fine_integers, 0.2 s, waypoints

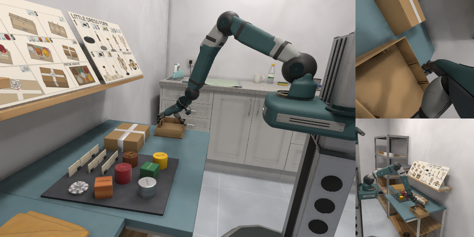R 620 -145 36, 5 -36 -93, 97 22 -3, 96, tips 15 -31 111, 21 123 113, 4 122 115. Base. Camera 164 936 439, 35 -89 -30, -92 -38 6
61957,-14549,3645,17634,22313,-3730,9600,1495,-3135,11110,2102,12266,11292,386,12190,11489,0,0,0

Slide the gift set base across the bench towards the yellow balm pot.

58698,-13879,3504,17643,22349,-3811,9600,1612,-2822,11269,2120,12009,11400,386,11985,11589,1,0,0
